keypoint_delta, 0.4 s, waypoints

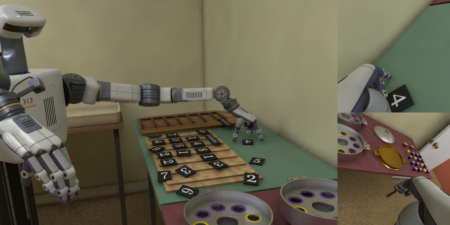R -233 265 543, 0 100 0, 90 0 -43, 96, tips 15 -12 123, 21 106 124, 4 106 125, -13 107 122, -28 104 102. L 316 468 1317, 0 99 -12, -97 3 23, 69, tips 14 9 124, 15 -105 124, 6 -44 74, -10 -40 66, -22 -39 59. Base. Camera 488, -1 25 97, 100 5 0

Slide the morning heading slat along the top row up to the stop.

R500500500 L500500500496500501504500499t501502500i500500501m500500499r500500500l500500500 B500500500
